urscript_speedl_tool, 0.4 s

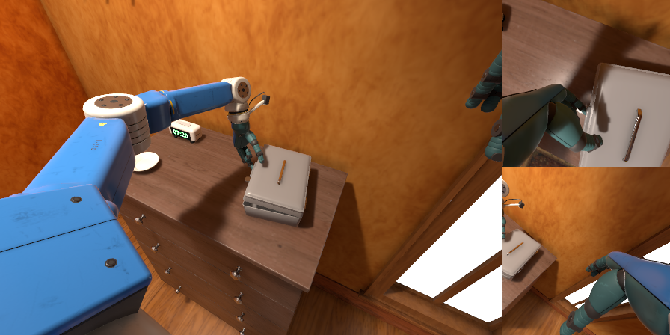R 264 131 226, 0 100 0, 50 0 87, 96, tips 15 -12 123, 21 106 124, 4 106 125. L 16 463 542, 48 56 -68, 40 -83 -39, 28, tips 15 -17 125, 15 -77 125, 6 -43 74. Camera 563, 0 66 75, 100 0 0

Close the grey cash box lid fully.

speedl(in_tool([0.000, 0.000, 0.000, 0.00, 0.00, 0.00]), a=5) # right
rq_move(0) # right
set_thumb([0.000, 0.000, 0.000]) # right
set_index([0.000, 0.000, 0.000]) # right
set_middle([0.000, 0.000, 0.000]) # right
speedl(in_tool([-0.002, -0.022, 0.012, -0.01, -0.03, 0.05]), a=5) # left
rq_move(185) # left
set_thumb([0.000, 0.000, 0.000]) # left
set_index([-0.001, 0.003, 0.000]) # left
set_middle([0.000, 0.000, 0.000]) # left
